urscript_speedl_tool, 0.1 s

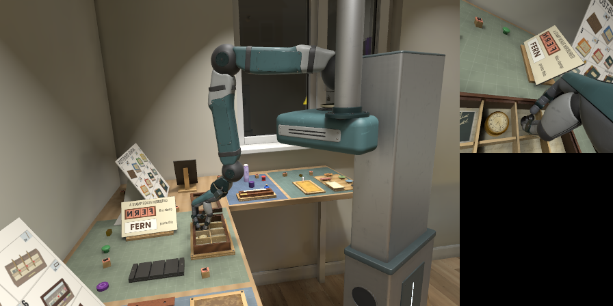R -126 464 921, -7 99 -12, -89 -1 46, 5, tips 15 32 124, 16 62 125, 6 43 73. Base. Camera 503, -1 21 98, 100 5 0

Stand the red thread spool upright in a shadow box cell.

speedl(in_tool([0.008, -0.005, -0.099, 0.00, 0.00, 0.00]), a=5)
rq_move(240)
set_thumb([0.000, 0.000, 0.000])
set_index([0.000, 0.000, 0.000])
set_middle([0.003, -0.001, 0.013])
set_base([0.000, 0.000, 0.00])
